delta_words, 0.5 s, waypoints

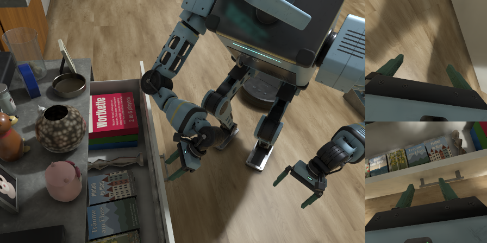R 25 888 624, -60 79 -11, -19 0 98, 62. L 454 898 549, -39 91 -15, -80 -25 54, 110. Camera 1214, 6 71 70, 100 -8 0

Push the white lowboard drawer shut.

R left 42 near 9 tipleft 1 L right 0
